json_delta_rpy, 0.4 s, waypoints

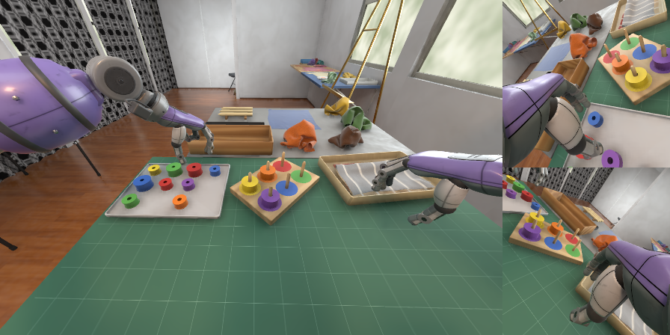R 433 -274 122, 16 7 -98, 92 36 18, 60, tips 15 9 125, 21 84 125, 4 84 125, -13 85 122. L 607 151 115, 1 0 -100, -69 72 0, 60, tips 15 -9 125, 23 -84 126, 7 -84 125, -10 -40 66. Base. Head 0 37. Camera 219 0 363, 80 0 -60, 0 -100 0

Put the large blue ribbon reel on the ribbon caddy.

{"right": {"position": {"x": 0.0, "y": 0.0, "z": 0.3}, "rotation": {"roll": -0.1, "pitch": 0.0, "yaw": 0.0}, "thumb": {"thumb_x": 0.0, "thumb_y": 0.3, "thumb_z": 0.0}, "index": {"index_x": 0.0, "index_y": 0.2, "index_z": 0.0}, "middle": {"middle_x": 0.0, "middle_y": 0.2, "middle_z": 0.0}, "ring": {"ring_x": 0.0, "ring_y": 0.2, "ring_z": 0.0}}, "left": {"position": {"x": -12.1, "y": 151.3, "z": -28.7}, "rotation": {"roll": 0.1, "pitch": 0.2, "yaw": 0.0}, "thumb": {"thumb_x": 0.1, "thumb_y": -0.1, "thumb_z": 0.0}, "index": {"index_x": -0.1, "index_y": 0.1, "index_z": 0.0}, "middle": {"middle_x": 0.0, "middle_y": -0.2, "middle_z": 0.0}, "ring": {"ring_x": 0.0, "ring_y": 0.0, "ring_z": 0.1}}, "base": {"forward": -0.1, "left": -0.2, "turn_left": 0.0}, "head": {"pan": 0.1, "tilt": 0.0}}
